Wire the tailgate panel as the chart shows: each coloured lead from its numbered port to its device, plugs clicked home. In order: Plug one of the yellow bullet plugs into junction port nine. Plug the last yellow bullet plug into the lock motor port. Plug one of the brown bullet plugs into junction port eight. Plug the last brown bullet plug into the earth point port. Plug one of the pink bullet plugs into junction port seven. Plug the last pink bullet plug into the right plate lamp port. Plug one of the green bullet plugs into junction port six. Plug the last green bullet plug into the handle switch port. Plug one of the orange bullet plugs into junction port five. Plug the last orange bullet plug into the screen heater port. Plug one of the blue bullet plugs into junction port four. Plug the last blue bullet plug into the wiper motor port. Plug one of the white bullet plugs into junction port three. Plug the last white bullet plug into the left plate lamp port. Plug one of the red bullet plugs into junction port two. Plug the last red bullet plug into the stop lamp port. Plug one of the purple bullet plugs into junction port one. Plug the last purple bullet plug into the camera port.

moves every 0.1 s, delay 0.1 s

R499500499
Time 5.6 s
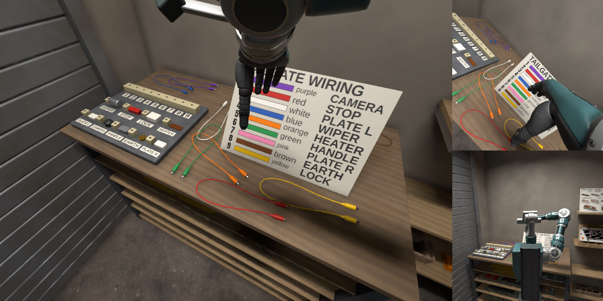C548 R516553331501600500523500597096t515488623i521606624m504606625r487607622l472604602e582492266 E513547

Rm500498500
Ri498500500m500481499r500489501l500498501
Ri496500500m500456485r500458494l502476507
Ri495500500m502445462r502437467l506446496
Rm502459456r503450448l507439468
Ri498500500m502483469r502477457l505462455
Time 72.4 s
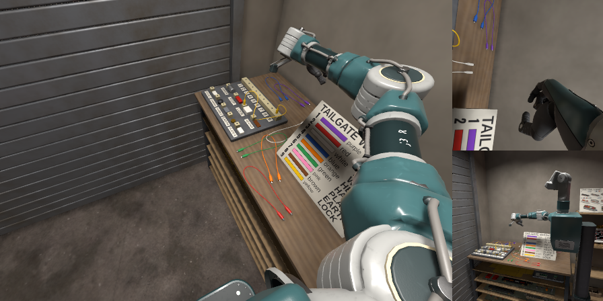C552 R597601411569564467543500590012t517528606i517566608m507544574r490540566l478539560e580556325 E475552

hold
hold
R500499497
R505499496500500501500
R513499495501501503500
R522500493502502506500
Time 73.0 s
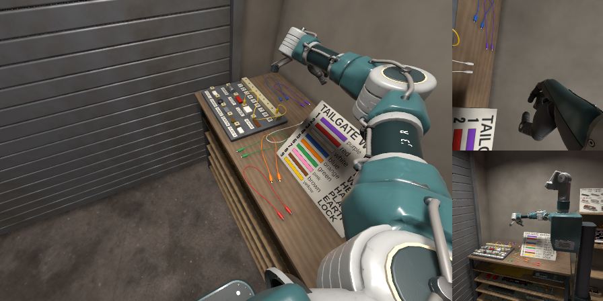C552 R600601410568565467543501590012t517528606i517566608m507544574r490540566l478539560e582556324 E475552

R531500490503503508500e519496488
R540501486503503510500e524493486
R546501482504504512500e529494480
R550502478506505514500e532497476
R553503474508505516500e536498469
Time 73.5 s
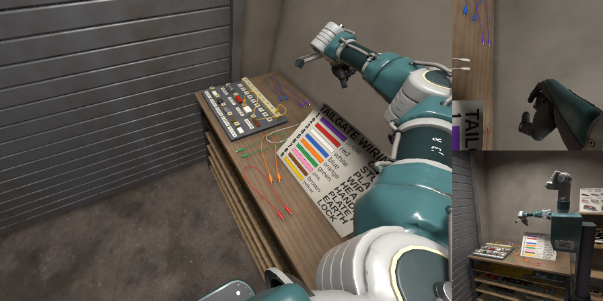C552 R622603402550581468549504587012t517528606i517566608m507544574r490540566l478539560e596554314 E475552

R556504469509506518500e537498464
R556505464511507519500e535500459
R554506461513508519500
R552507457514509519500
R549507455516510519500
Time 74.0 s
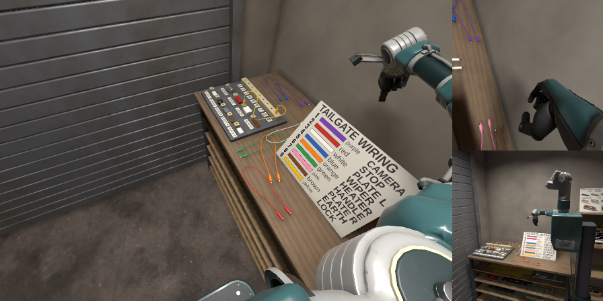C552 R647607386519596481558505581012t517528606i517566608m507544574r490540566l478539560e614554292 E475552

R545508453517510519500
R540508453517511518500
R536508453517511516500
R530508455517511515500
R526508458516511513500e506535457
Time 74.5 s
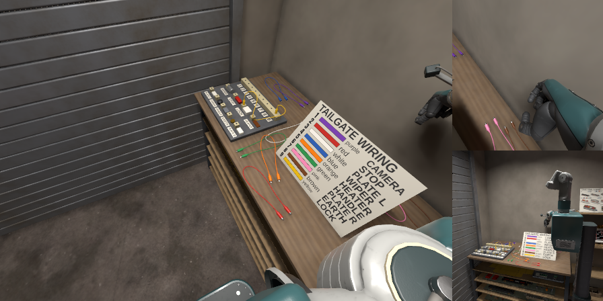C552 R666612365488599510572501570012t517528606i517566608m507544574r490540566l478539560e623553264 E475552

R522508462515511512500e502540461
R518509466513510511500e499533467
R515508469510508508500e499515474
R508504479508506505500e499508483
R505502485505505504500
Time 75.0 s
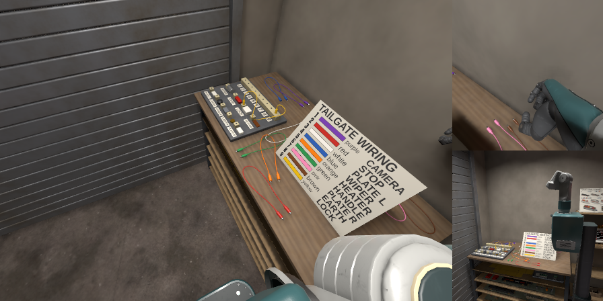C552 R675615350477591533582500558012t517528606i517566608m507544574r490540566l478539560e623565247 E475552

R502500493503503502500
R500500498
hold
hold
hold
hold
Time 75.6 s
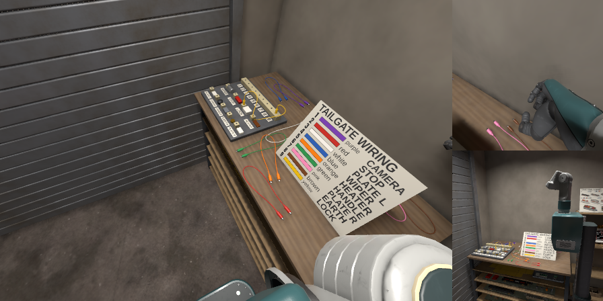C552 R676616348476590537583500556012t517528606i517566608m507544574r490540566l478539560e623566245 E475552

hold
R497499501
hold
R497499501
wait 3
R498501500
R498505500e500507505
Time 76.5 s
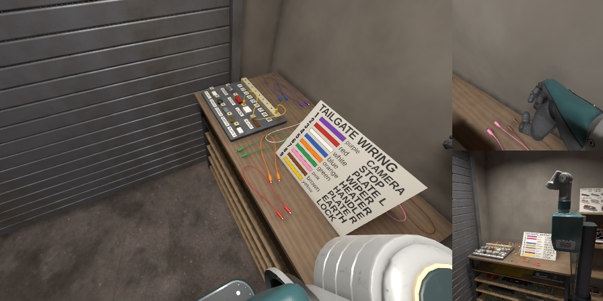C552 R675616349476590536583500556012t517528606i517566608m507544574r490540566l478539560e623566245 E475552

R498510500e500513505
R498515500e500518505
R498519500e500519505
R498523499e500520505
R498520499e500519504
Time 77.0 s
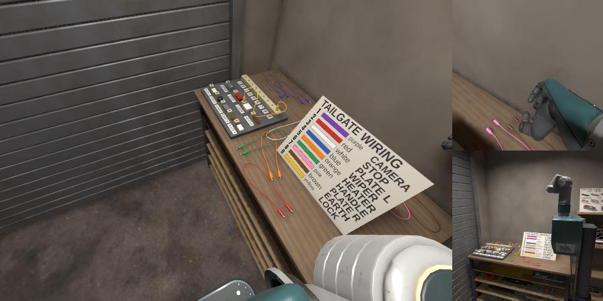C552 R675618349476590536583500556012t517528606i517566608m507544574r490540566l478539560e623567245 E475552

R498517500e500520504
R498517500e501520505
R498520500e500523505
R498518500e500521505
R498517500e500519505
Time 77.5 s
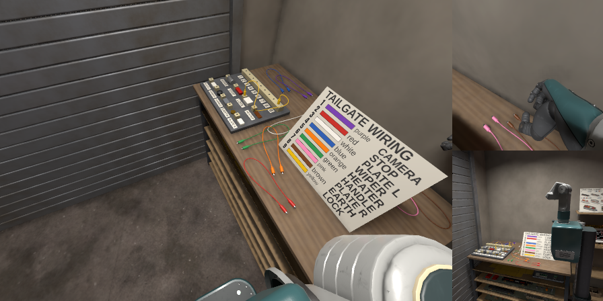C552 R675618349476590536583500556012t517528606i517566608m507544574r490540566l478539560e623567245 E475552

R498516500e500518504
R498517500e501519505
R498519500e500522504
R498520500e500523505
R498518500e500521504
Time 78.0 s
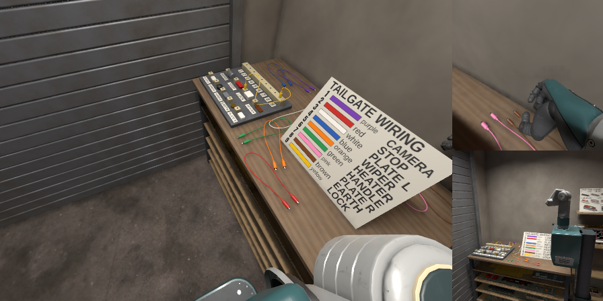C552 R675618349476590536583500556012t517528606i517566608m507544574r490540566l478539560e623566246 E475552

R498519499e501522505
R498519500e500522504
R498520500e500522505
R498519500e500520505
R498517499e500518504
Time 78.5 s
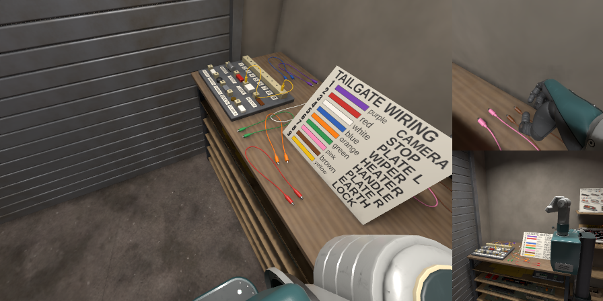C552 R675618349476590536583500556012t517528606i517566608m507544574r490540566l478539560e623567246 E475552

R499515499e500517504
R499514500e500517504
R498516500e501519505
R498519500e500521504
R498518500e500521504
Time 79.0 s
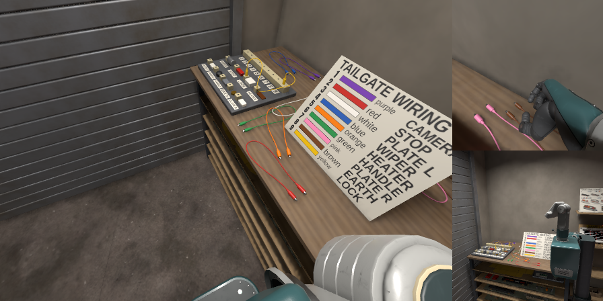C552 R675618349476590536583500556012t517528606i517566608m507544574r490540566l478539560e623567246 E475552

R499517500e500520504
R498518500e500521504
R498519500e500521504
R498519500e500520504
R499517499e500520503
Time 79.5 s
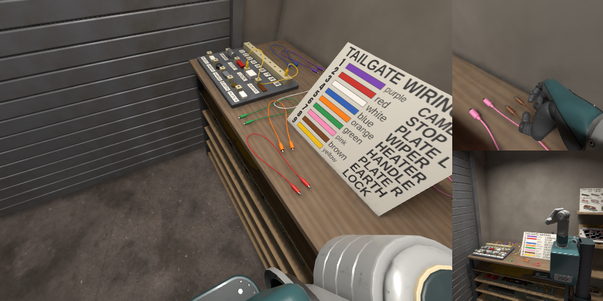C552 R676618349476590536583500556012t517528606i517566608m507544574r490540566l478539560e623567246 E475552

R498515500e501519504
R498510500e500517503
R498505500
hold
hold
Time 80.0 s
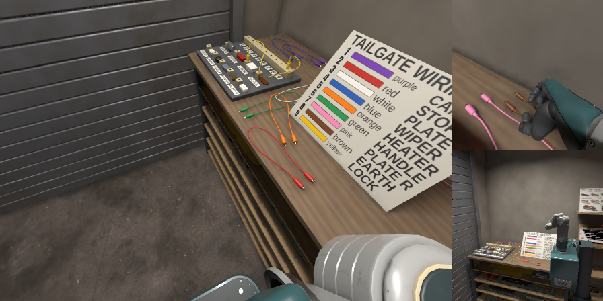C552 R676616349476590537583500556012t517528606i517566608m507544574r490540566l478539560e623566245 E475552

hold
R498501500
R495504500500499500500
R492508500500498500500
R492513499500498500500
R493516501500498501500
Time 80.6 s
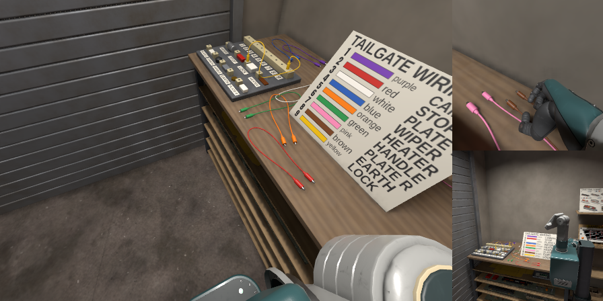C552 R674619349475590536582500557012t517528606i517566608m507544574r490540566l478539560e623567245 E475552

R493513508502499502500
R492507515504500502500
R493503516505500503500
R493502513504500503500
R495501510503500503500
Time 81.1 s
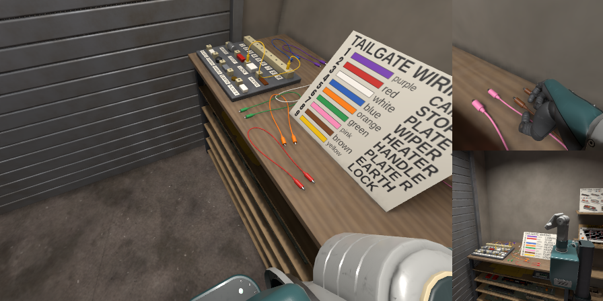C552 R671623354471587540581500558012t517528606i517566608m507544574r490540566l478539560e623571249 E475552

R496502506503500502500
hold
R498501500
hold
hold
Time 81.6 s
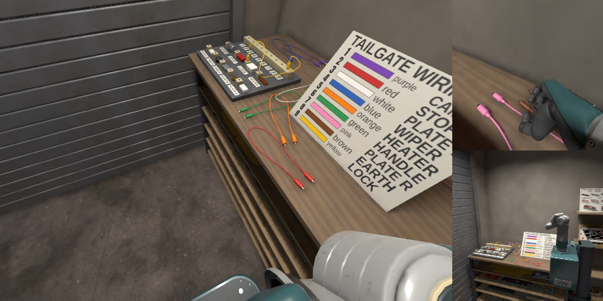C552 R670624356469585543581500558012t517528606i517566608m507544574r490540566l478539560e622572250 E475552

hold
hold
R497500501
R497500503
R497501503
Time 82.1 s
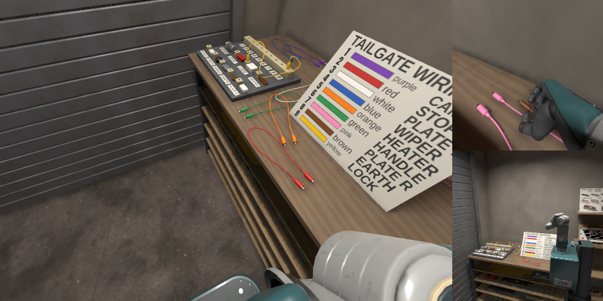C552 R670624357469585543581500558012t517528606i517566608m507544574r490540566l478539560e622572250 E475552

R498501502
R498501500
Rm499500501
hold
hold
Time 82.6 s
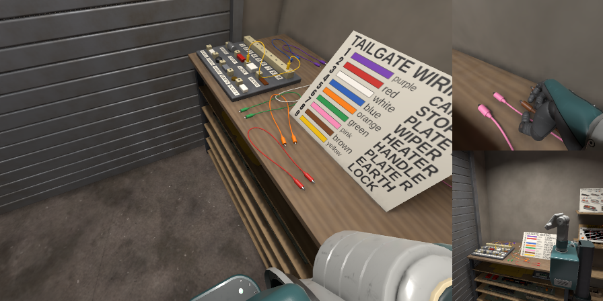C552 R670625358469585543581500558011t517528606i517566608m506543574r490540566l478539560e622572251 E475552

hold
hold
hold
R498501500t501500500
R498502500
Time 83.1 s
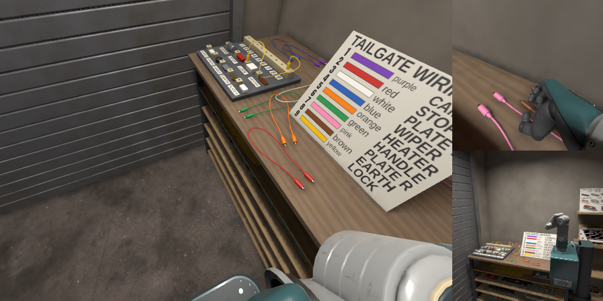C552 R670625357469585543581500558011t517528606i517566608m506543574r490540566l478539560e622572251 E475552

hold
Rt500500501
Rr501499500
hold
Rt499501501i500499500
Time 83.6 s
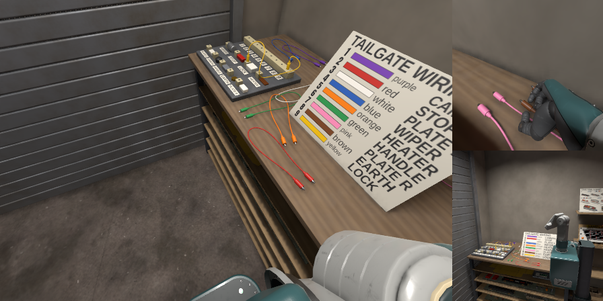C552 R670625358469585543581500558011t518529606i517566608m506543574r490540566l478539560e622572251 E475552

Rt499505500i500495500
Rr499501500
Rt500504500i501495500
Ri501495500
Ri501495500
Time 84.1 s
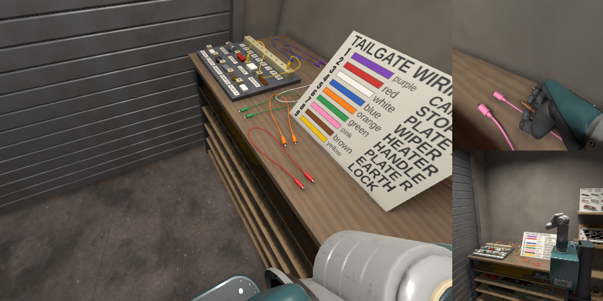C552 R670625358469585543581500558005t518532606i518561608m506543574r490540566l478539560e623572251 E475552

Rt499502500i500497500
Rt500503499i501495498m500500499l501500499
Rt501510495i502489493m501500497r500500497l501500497
Rt501517491i503483489
Rt501517491i503484489m500500497r500500497l501500497
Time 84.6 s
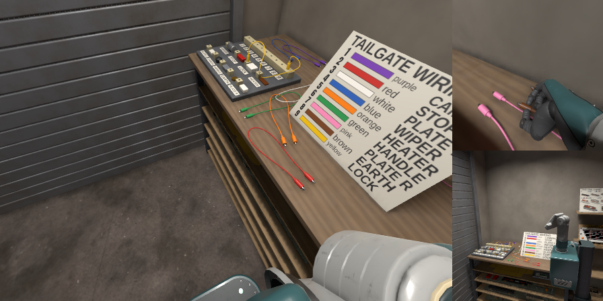C552 R670625358469585543581500558001t518534605i519557608m506543572r490540564l479539558e622572251 E475552

R498501500m500500497r500500497l501500497
Rt502517491i503483489m500500497
Rm500500497r500500497l500500498
R499502501m500500497r500501497l500500498
hold
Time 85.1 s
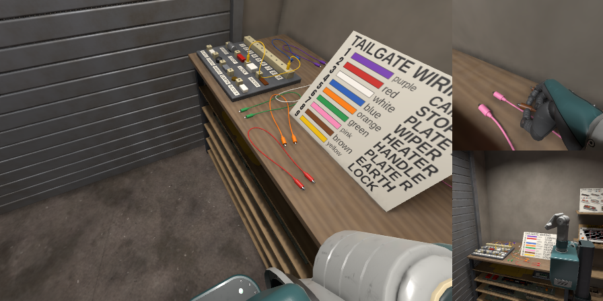C552 R670625358469585543581500558001t518535606i519557608m506543568r490540560l479539554e623573251 E475552

Rm500500497r500501497l500501498
R498502500
hold
Rt502517491m500501498r500501499l500501499
R498500500
R498497500
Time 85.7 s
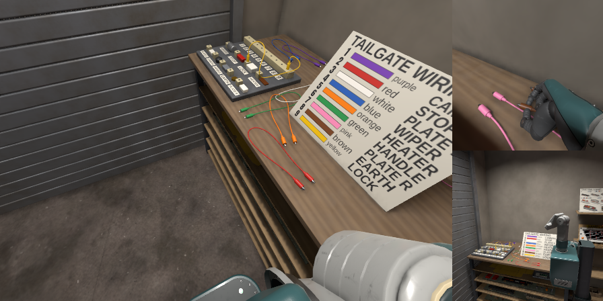C552 R670625358469585543581500558001t518535606i519557608m506544563r490542557l478541551e623572252 E475552

R498491500r499501499l500501499e500492503
R498484500m500501500e500485503
R498478500t502513494i503486492m500501499r500501499e500480503
R498475499t501508496i501491495r500501499e500481503
R498474500i502491495e500479503
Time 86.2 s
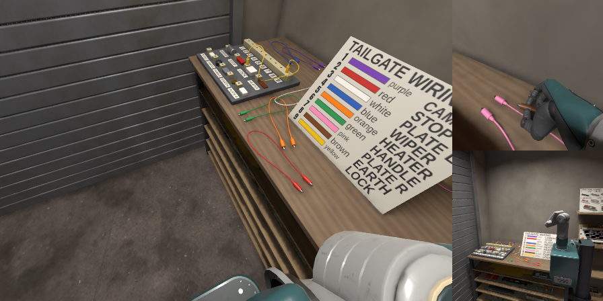C552 R669624358469585543581500558001t517535606i518557609m506545562r490543556l478542550e623570251 E475552

R498477500e499481503
R498479500e499481504
R498477499e499480504
R498475499e500477503
R498477499e500479504
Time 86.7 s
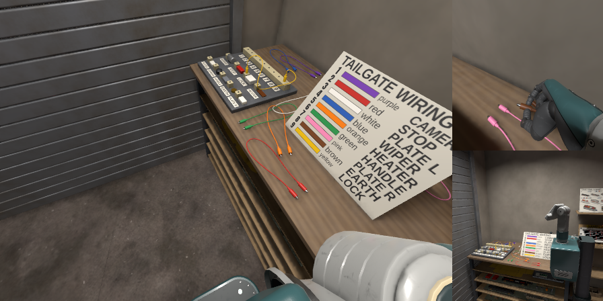C552 R669624358469585543581500558001t517535606i519557609m506545562r490543555l478542550e622570250 E475552

R498477500e500480504
R499480500e499482504
R498479500e500481504
R498481500e499482504
R498478500e499481504
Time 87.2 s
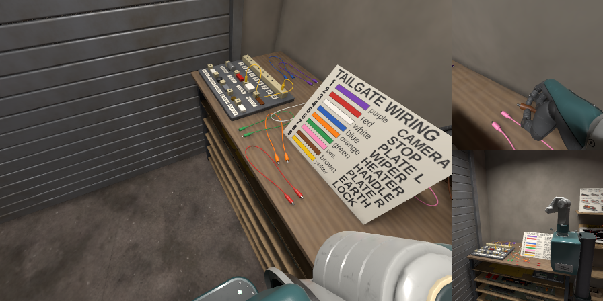C552 R669623358469585543581500558001t517535606i519557609m506545562r490543555l478542550e622570251 E475552

R498477499e499480504
R498476499e500478504
R498476499e500479504
R498477500e500480504
R498479500e500482504
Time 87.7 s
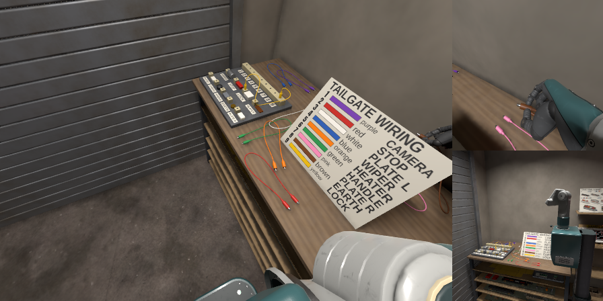C552 R669623358469585543581500558001t517535606i519557609m506545562r490543555l478542550e622570250 E475552

R498482500e499484505
R498479500e499482504
R498479499e499481504
R498476499e500479504
R498477499t502508496i502490494m500500501r500500501e500480504
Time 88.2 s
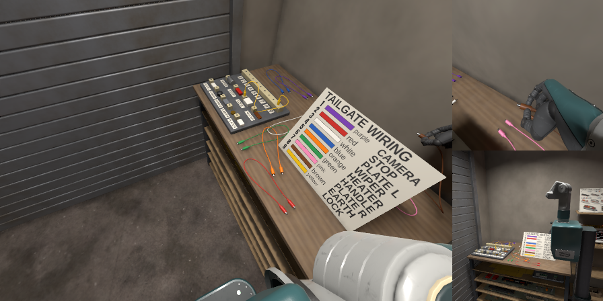C552 R669624358469585543581500558001t517535606i519557609m506545562r490543555l478542550e622570250 E475552

R498478500t502509496e500481505
R498481500e499482505
R498485500e499483506
R498489499i500489493e499488505
hold
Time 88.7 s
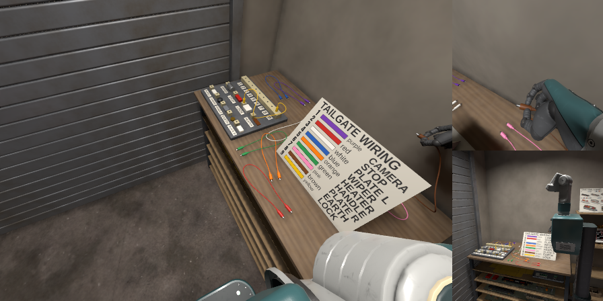C552 R669625358469585543581500558001t517535606i521556609m506546563r490543556l478542550e622571251 E475552

hold
hold
R498498500
hold
hold
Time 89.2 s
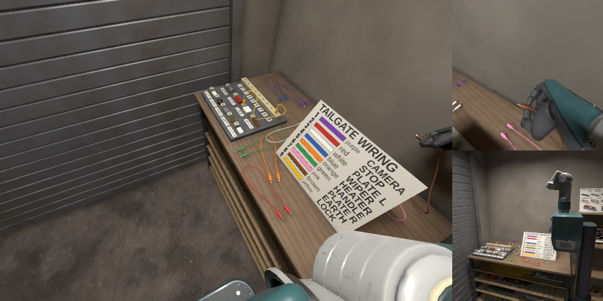C552 R669625358469585543581500558001t517535606i519556609m506546563r490543556l478542550e622572251 E475552

Rt502509496i502490494
Rt502508497i502491495
hold
Rt502508496
hold
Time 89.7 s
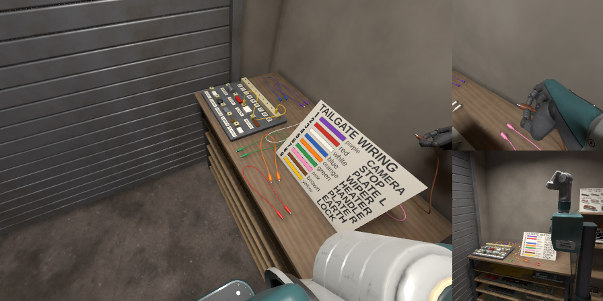C552 R669625358469585543581500558001t517535606i519556609m506546563r490543556l478542550e622572251 E475552

R498496500499500499500
R498487500496499497500
R497475501493498495500
R497463502489496491500
R497453503485495488500t502509496i501490494
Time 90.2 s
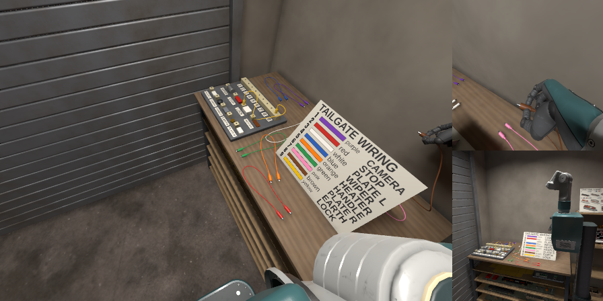C552 R669619358472589537580500560002t518534606i520556609m506546563r490543556l478542550e623565252 E475552

R496443504482493485500t502510495i501489493
R495438505480492483500t502512494i502488492e500476528
R494437505479491481500t502514493i503486491
R493439505479490480500t502516492i503485490
R493441505480489479500t503517490i504484488
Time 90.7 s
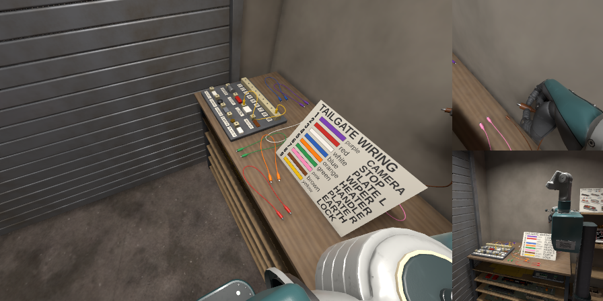C552 R669590359498600503572500570001t518535606i518556609m506546563r490543556l478542550e623553263 E475552

R493443505481489479500t503518490i504483488
R491446505482489478500
R488449506483489478500
R485452508484490478500
R481457511486490479500
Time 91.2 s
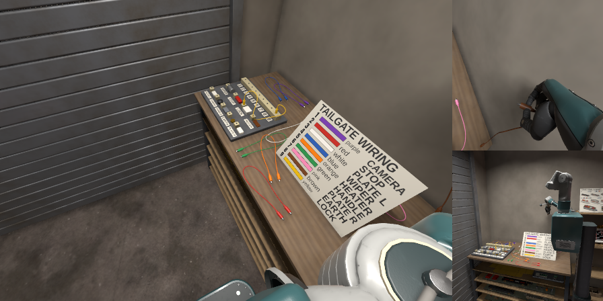C552 R666561361536590476557500582001t518535606i518556609m506546563r490543556l478542550e619549279 E475552

R478465513489491482500
R477473513491493485500
R479482511494495489500
R483488508496496493500
R490493504498497496500t502513492i503487491m500500499r500500499
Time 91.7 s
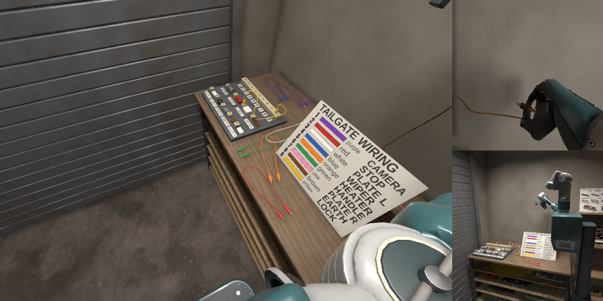C552 R657546368561573469546500589001t518535606i518556609m506546563r490543556l478542550e615550290 E475552

R494496501499499497500t501509495i502491494
R497498500t501508496i502491495
hold
hold
hold
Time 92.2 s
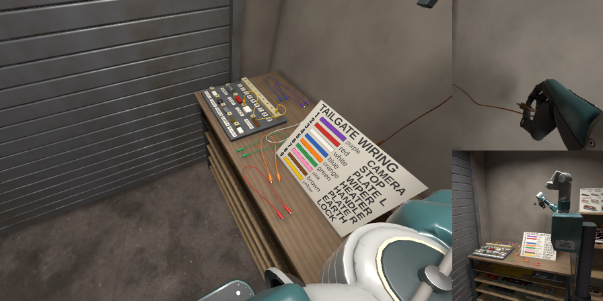C552 R655545369564570468544500590001t518535606i519556609m506545562r490543555l478542550e614551291 E475552

hold
hold
R500499496
R501499496
hold
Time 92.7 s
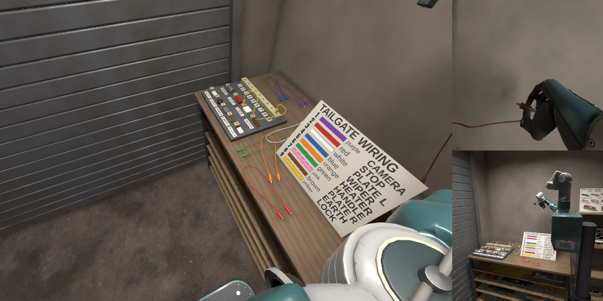C552 R655545369564570468544500590001t518535606i519556609m506545562r490543555l478542550e615551290 E475552

hold
hold
hold
B502500500
B507501500
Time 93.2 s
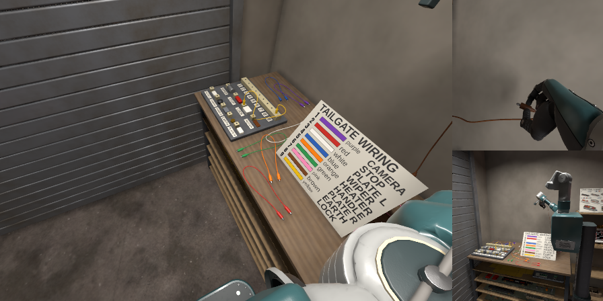C552 R656545369564570468544500590001t518535606i519556609m506545562r490543555l478542550e614551291 E475552

B513501500
B520502500
B527502500
B534503499
B539503499
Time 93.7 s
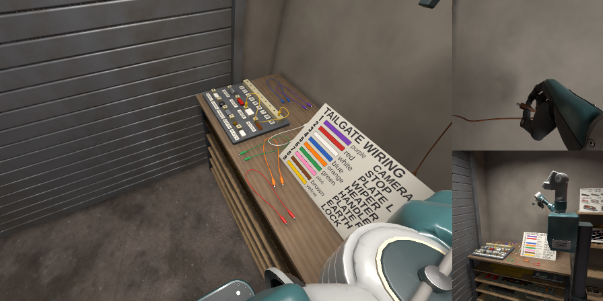C552 R656545369564570469544500590001t518535606i519556609m506545562r490543555l478542550e613551293 E475552

B544504499
R498499499 B548505500
B552505499
B555505499
B558505499
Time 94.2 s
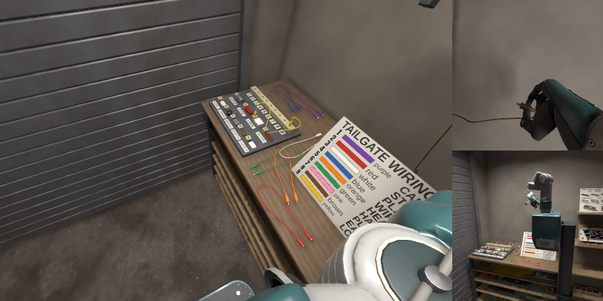C552 R656545369564570469544500590001t518535606i519556609m506545562r490543555l478542550e614551291 E475552

B559505500
B560505499
B559505499
B559505499
B557505499
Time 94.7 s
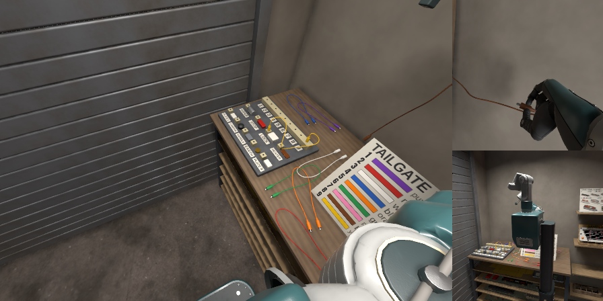C552 R656545368564570468544500590001t518535606i519556609m506545562r490543555l478542550e613551293 E475552

B555505499
B551505499
B547504500
B542504499
B537503499
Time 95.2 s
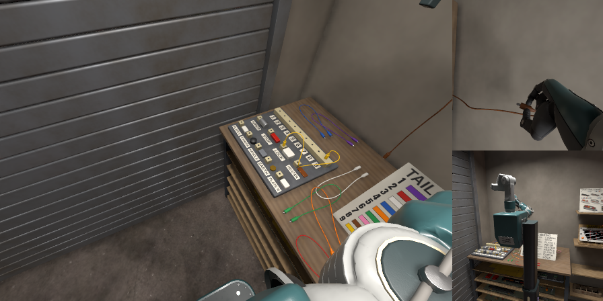C552 R656545368564570468544500590001t518535606i519556609m506545562r490543555l478542550e614551291 E475552

B532503499
B526502500
B519502500
B512501500
hold
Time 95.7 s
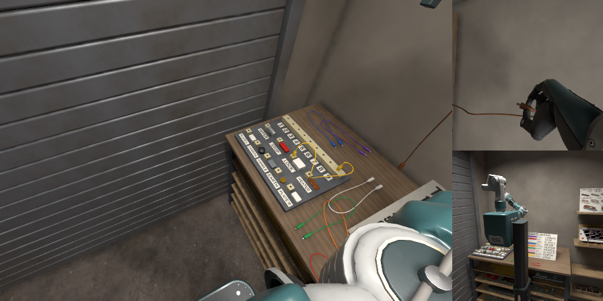C552 R656545368564570468544500590001t518535606i519556609m506545562r490543555l478542550e615550289 E475552

hold
hold
hold
hold
hold
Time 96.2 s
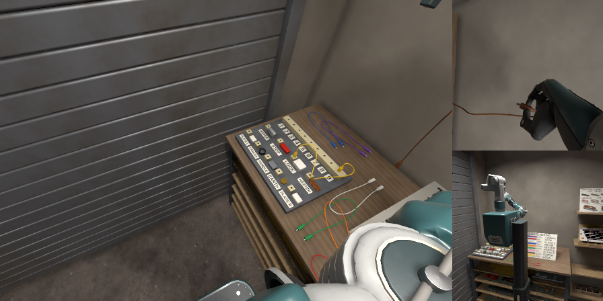C552 R656545368564570468544500590001t518535606i519556609m506545562r490543555l478542550e614551291 E475552

hold
hold
hold
hold
hold
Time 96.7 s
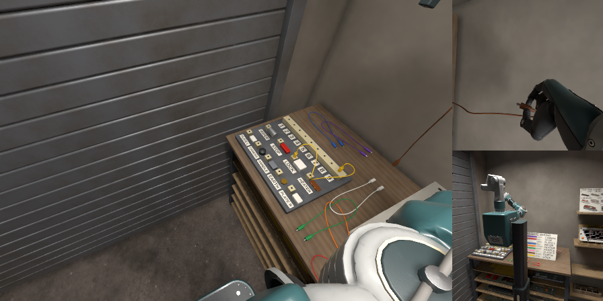C552 R656545368564570468544500590001t518535606i519556609m506545562r490543555l478542550e615551290 E475552

hold
hold
hold
hold
hold
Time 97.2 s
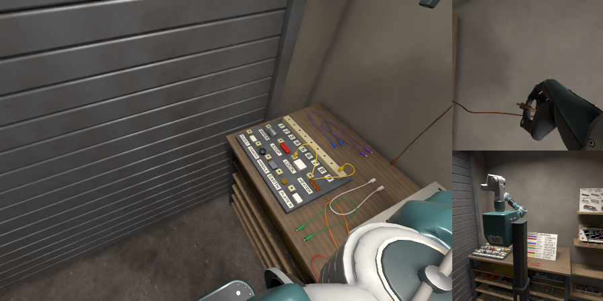C552 R656545368564570468544500590001t518535606i519556609m506545562r490543555l478542550e615551290 E475552

hold
hold
hold
hold
hold
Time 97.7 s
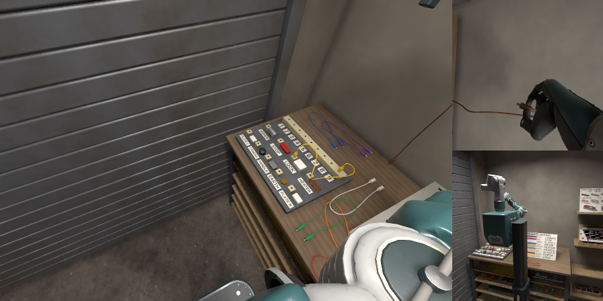C552 R656545368564570468544500590001t518535606i519556609m506545562r490543555l478542550e615551290 E475552

hold
hold
hold
hold
hold
